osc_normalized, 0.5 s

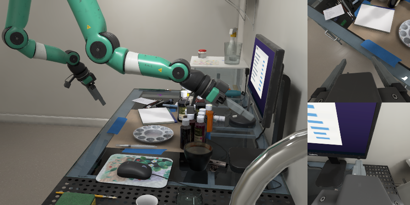R 399 -560 227, 63 -57 -53, -67 -74 0, 0. L 238 199 100, 48 0 -88, 0 -100 0, 80. Base. Camera -295 -1157 557, 50 81 -31, 85 -53 -1

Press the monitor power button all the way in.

[0.038, -0.032, -0.056, 0.000, 0.000, 0.000, 0.99, 0.000, 0.000, 0.000, 0.000, 0.000, 0.000, -1.00, 0.000, 0.000, 0.000]
